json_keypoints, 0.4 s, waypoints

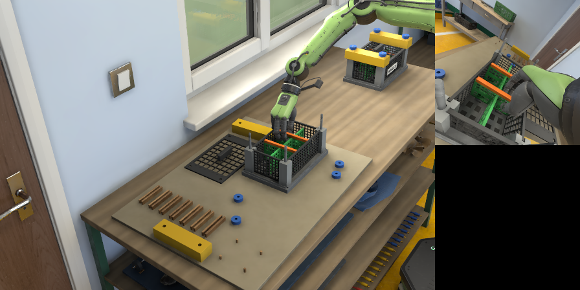R 434 -596 97, 7 8 -99, 100 4 7, 22, tips 14 28 124, 23 65 125, 7 65 125, -10 40 62. Base. Camera 1671 191 1037, -62 -55 -55, -63 77 -6
{"arm": {"points": [426.0, -606.1, 216.7, 413.8, -597.2, 95.9, 455.2, -595.4, 99.0], "thumb": [14.5, 28.5, 124.0], "index": [23.5, 64.6, 125.4], "middle": [6.7, 65.4, 125.2], "ring": [-10.0, 40.2, 62.1]}, "base": [0.0, 0.0, 0.000]}

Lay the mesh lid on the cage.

{"arm": {"points": [425.9, -606.2, 219.6, 413.3, -597.4, 98.7, 455.6, -595.6, 101.8], "thumb": [14.6, 27.9, 123.7], "index": [23.5, 64.9, 125.4], "middle": [6.7, 65.6, 125.2], "ring": [-10.0, 40.2, 65.9]}}
